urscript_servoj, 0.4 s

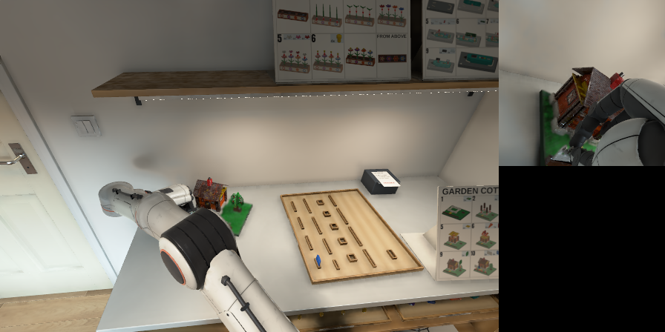R joints -44 52 61 -84 97 77, 705 335 57, 14 -27 -95, 65 -70 29, 0, tips 24 71 171, 31 88 176, 8 51 102, -13 47 96, -28 49 86. Torso joints 417. Base. Camera 31 151 704, 84 -7 -54, -9 -100 0
servoj([-0.7605, 0.9118, 1.0567, -1.4696, 1.6901, 1.3400])
rq_move(255)
set_thumb([0.024, 0.071, 0.171])
set_index([0.031, 0.088, 0.176])
set_middle([0.008, 0.051, 0.102])
set_ring([-0.013, 0.047, 0.096])
set_little([-0.028, 0.049, 0.086])
set_torso([0.417])
set_base([0.000, 0.000, 0.0000])

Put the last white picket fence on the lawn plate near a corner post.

servoj([-0.7594, 0.9113, 1.0542, -1.4546, 1.6795, 1.3472])
set_thumb([0.027, 0.082, 0.166])
set_index([0.030, 0.076, 0.172])
set_ring([-0.013, 0.047, 0.095])
set_little([-0.027, 0.049, 0.086])
